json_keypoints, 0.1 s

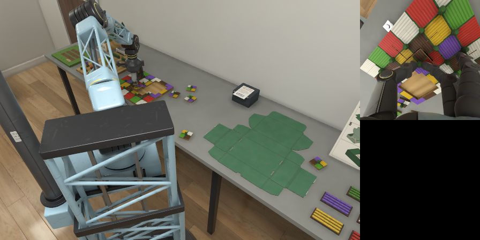R 865 -118 58, 0 0 -100, 98 -21 0, 9, tips 0 -19 175, 30 95 176, 0 14 178, -30 96 176. Base. Camera -589 -61 999, 73 -17 -66, -24 -97 -2
{"arm": {"points": [865.3, -117.9, 178.3, 851.1, -114.6, 58.3, 879.4, -120.7, 58.3], "thumb": [0.0, -18.7, 175.4], "index": [30.3, 95.0, 176.3], "middle": [0.0, 13.6, 177.7], "ring": [-30.3, 96.1, 176.0]}, "base": [0.0, 0.0, 0.000]}

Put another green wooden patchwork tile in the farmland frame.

{"arm": {"points": [865.1, -118.6, 169.1, 855.2, -116.3, 49.1, 874.7, -120.5, 49.1], "thumb": [0.0, -11.9, 172.7], "index": [30.3, 94.9, 176.3], "middle": [0.0, 2.6, 173.1], "ring": [-30.3, 96.4, 175.9]}}
